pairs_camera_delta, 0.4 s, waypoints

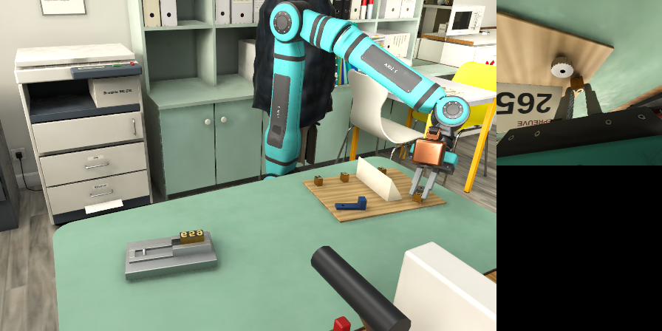R 449 72 1031, -38 93 -3, 76 29 -58, 21. Camera 1353, 1 -90 -43

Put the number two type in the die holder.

position x=-7 y=-20 z=-13 rotation rx=-0.2 ry=+0.3 rz=+0.0 grip=-9
